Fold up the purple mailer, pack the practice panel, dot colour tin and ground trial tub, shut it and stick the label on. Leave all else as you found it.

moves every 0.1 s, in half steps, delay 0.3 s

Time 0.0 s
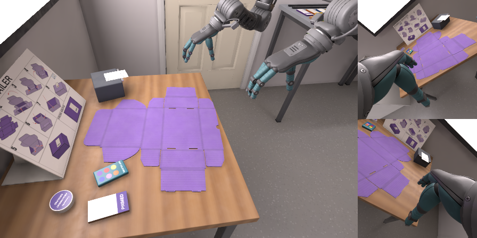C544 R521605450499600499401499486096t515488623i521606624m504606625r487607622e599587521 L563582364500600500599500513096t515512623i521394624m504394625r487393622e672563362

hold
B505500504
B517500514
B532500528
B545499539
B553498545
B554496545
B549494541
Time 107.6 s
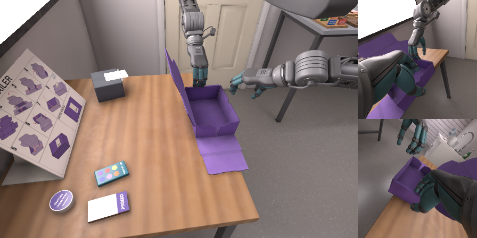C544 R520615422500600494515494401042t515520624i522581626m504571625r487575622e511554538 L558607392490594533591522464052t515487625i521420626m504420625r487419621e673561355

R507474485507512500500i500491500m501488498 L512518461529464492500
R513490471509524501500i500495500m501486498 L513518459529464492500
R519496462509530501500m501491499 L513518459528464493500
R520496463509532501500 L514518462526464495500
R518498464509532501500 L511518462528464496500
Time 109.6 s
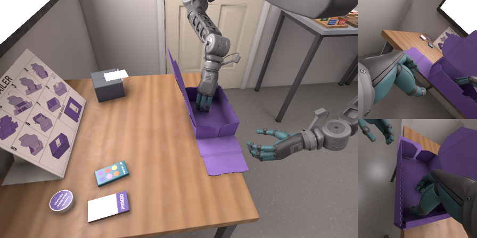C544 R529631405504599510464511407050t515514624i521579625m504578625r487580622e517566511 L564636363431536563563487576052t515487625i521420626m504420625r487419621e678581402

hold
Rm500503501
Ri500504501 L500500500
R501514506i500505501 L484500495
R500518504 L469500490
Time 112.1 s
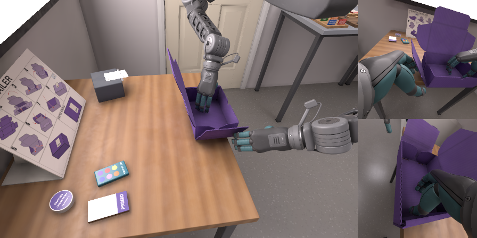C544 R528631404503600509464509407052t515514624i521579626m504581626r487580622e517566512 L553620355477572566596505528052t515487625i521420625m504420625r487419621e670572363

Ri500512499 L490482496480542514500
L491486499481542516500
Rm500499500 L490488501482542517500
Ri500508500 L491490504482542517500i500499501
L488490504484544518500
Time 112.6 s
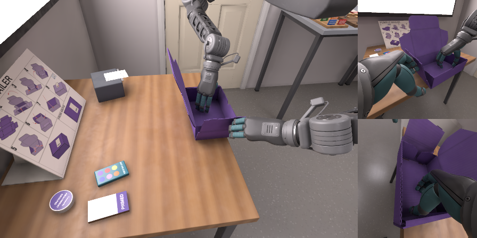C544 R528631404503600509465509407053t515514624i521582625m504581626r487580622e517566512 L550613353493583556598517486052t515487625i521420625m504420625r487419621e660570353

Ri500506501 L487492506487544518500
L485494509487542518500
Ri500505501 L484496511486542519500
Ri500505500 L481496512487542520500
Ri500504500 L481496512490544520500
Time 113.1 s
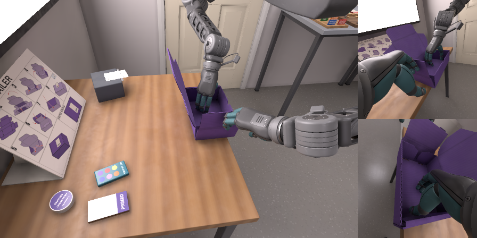C544 R528631404503600508465509407053t515514624i521583625m504580625r487580622e517567512 L547610353499590544579528446052t515487625i521420625m504420625r487419621e649570347

Ri501503500 L481496516490544520500
L480496521490544520500
Ri501502501m500501500 L480500525491544518500
L478504531492542516500i500501500
L483510543491530511500
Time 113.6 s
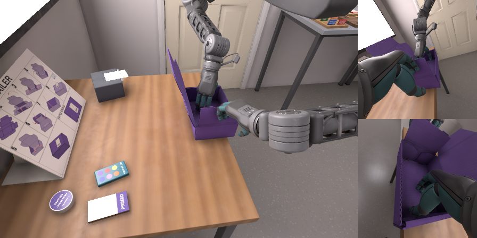C544 R528631404504600508464509407053t515514624i521583625m504580625r487580622e517567512 L541609357497594534540533414052t515487625i521419625m504420625r487419621e633572345

Ri501502501 L488522554490516505500
Ri500502500 L493536554486506501500i499497500
L495544546480502497500i499495500
Ri500501500 L498550529474500496500
L501550514473498495500i500496501
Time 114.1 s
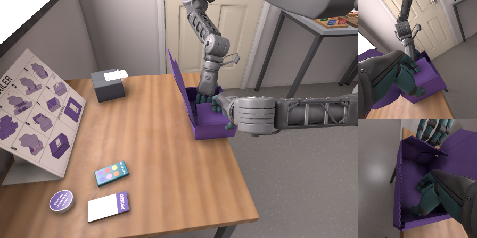C544 R528631404504600508464509407053t515514624i521582626m504580625r487580622e517567512 L536613367496597526515526405050t515487625i521423625m504420625r487419621e625575347

Ri500500501 L501532506483498497500i500499500
Ri500499501 Li500501500
Lm500499501
L503504502
Ri501499500 L503506502498500499500t500495500i500505500r500505500
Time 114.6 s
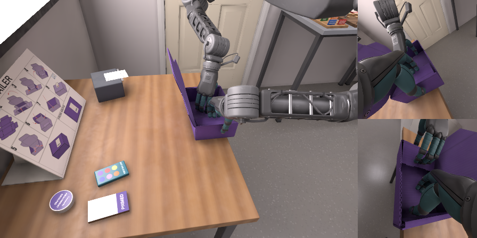C544 R528631404504600508464509407053t515514624i521582626m504581625r487580622e517567512 L536622370499600509516509402053t515487625i521419625m504419625r487419621e624576348

L503514499494502499500
Ri501498500 L501524494489502498500t500495500i500505500r500505500
L502528489489502498500t500496500i500499500r500505500
L503528488491502499500t500496500r500505500
Ri500497501 L506530487494500499500t500496500r500505500
L506528487t500496500r500499500
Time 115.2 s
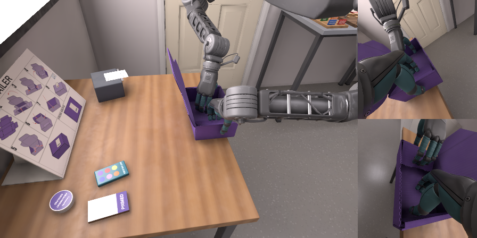C544 R528631404504600508464509407053t515514624i521582625m504581625r487580622e517567512 L536626369500600504515504401046t515482625i521423625m504419626r488424621e624576348

L504518490498500499500t500496500
Ri500497500 L503508495t500496500
L504502498t500496500
Ri500496500 L504502498t499496500r500501500
L504504498t499496500r500501500
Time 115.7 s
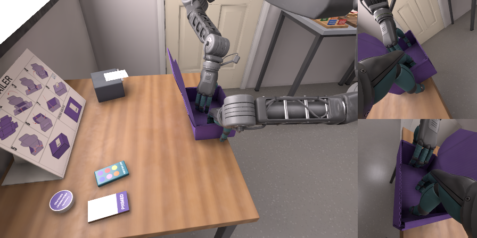C544 R528631404504600508464509407052t515514624i521582626m504581625r487580622e517567512 L536631365501600500514500401042t515477625i521421625m504419626r487424621e623576348

L502504497t500496500r500501500
L503504495t500496500i501500500r500501500
Ri500495500 Lt500496500r500501500
L505504496t500497500r500501500
Lt500496500i500501500r500501500
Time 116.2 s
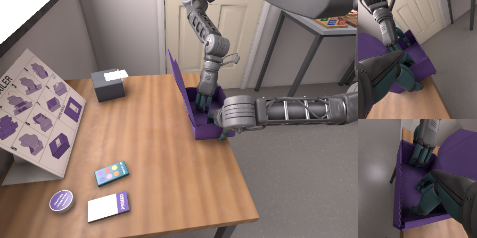C544 R528631404504600508464509407053t515514624i521582625m504581625r487580622e517567512 L536632365501600500514500401037t515471625i521419625m504418626r487421622e623576348

Ri500494500 Lt500496500i499500500r500501500
L504502498t500496500r500501500
L505502496t500496500m500501500r500501500
Lt500496500i501500500r500501500
Ri500494500 L504504498t500496500m500501500r500501500
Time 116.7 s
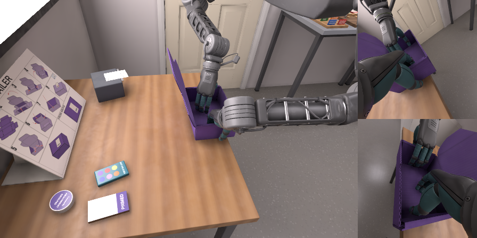C544 R528631404504600508464509407052t515514624i521581625m504580625r487580622e517567512 L536632364500600501514501401033t515466625i521417625m504417626r487419621e623576348

Ri500493500 Lt500496500r500501500
L504504498i500501500m500502499r501500500
Lt500492497i499506500m500505499r500501500
L504502498t502482492i499513499m500508499r500503500
Ri499493500 L504502498t503473485i499520498m500512498r500505500
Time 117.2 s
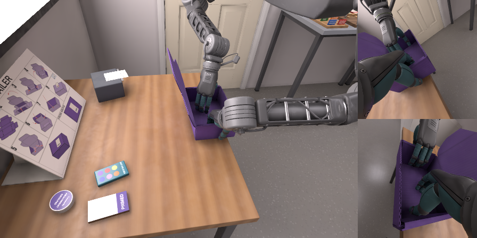C544 R528631404504600508464509407052t515514624i521581625m504580625r487580622e517567512 L536632364500600501514500401029t515460625i521416625m504416626r487418621e623576348

Lt504472484i500520497m501512498r500505500
Ri499492500 Lt504473485i500521497m501513498r500506500
Lr500506499
Ri500493500 Lr500506499
Lt503476487i499516497m500508498r500505499
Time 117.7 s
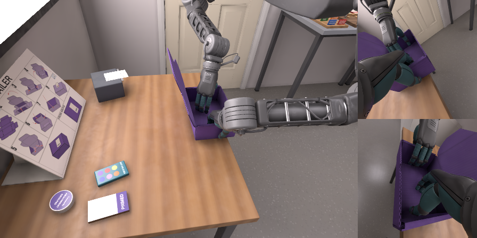C544 R528631404504600508464509407052t515514624i521581625m504580625r487580622e517567512 L536632363501600501514500401020t515454623i521419625m504418625r487419622e623576347

Lt502481491i499514497m500506499
Ri501499500 L500496504r500503500
Ri501500500 L499496506t502480490m500507498
Ri501501500m500502501 L499496506t502479489i500515496r500503500
Ri501502501 Lm500507498r501503500
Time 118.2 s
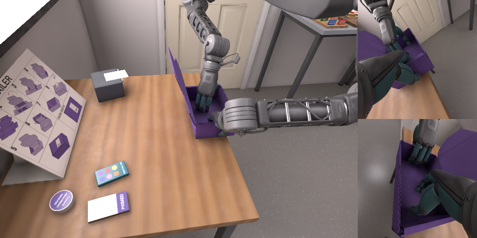C544 R528631404504600509464509407049t515514624i520576625m504579625r487580622e517567512 L537632363501600500514500401004t516446621i521427625m504426624r487426621e623576347

Ri501503501m500503501
Ri501504501 L500498504
Ri501505501m500504501 Lt501486493i499510498m500505499
Ri501506501 L501496510t500496499i500502500m500501500r500501500
Ri501507501 L501496514500500500500t500501500i500498500m500498500r500498500
Ri501508501m499504502 L501498517497500501500t500502499i500495500m500495500r500495500
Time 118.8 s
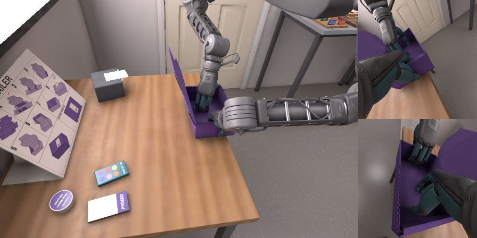C544 R528631404504600509464510407049t515514624i521576625m504579625r487580622e517567512 L536632363501600500514500401004t516446622i521428625m504427625r488427621e623576347

Rm499505502 L503500518t500507499i500492500m500492500r500492500
Ri502509501 L503500518t499520499i500496500m500496500r500497500
Ri502510501 L504494517t499523498i500501500m500502500r500502500
Ri502510501 L503478511t500523498i500506500m500506500r500507500
Ri502511500 L503468502t500510500i500508500m500509500r500508500
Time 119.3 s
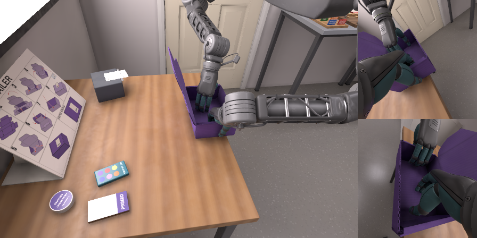C544 R528631404504600509464510407049t515514624i521576625m504580625r487580622e517566512 L536631366500600498514498401021t515458624i521422625m504421625r488421621e624576348

Rm499504501 L503478499t500501502
Ri501511500 Lt500496502
hold
Ri501510500
hold
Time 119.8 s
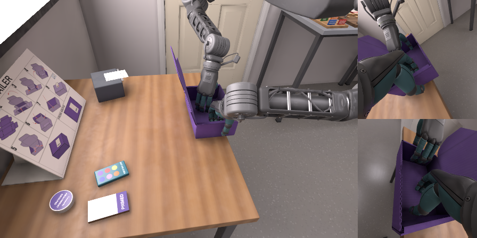C544 R528631405503600509464509407051t515514624i522579625m504580625r487580622e517566512 L537626368500600498514498401034t515479624i521430625m504430625r488429621e624575347

Ri500510500
L502502497
Ri500510501 L501502494
Rm500504502
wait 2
L502466501
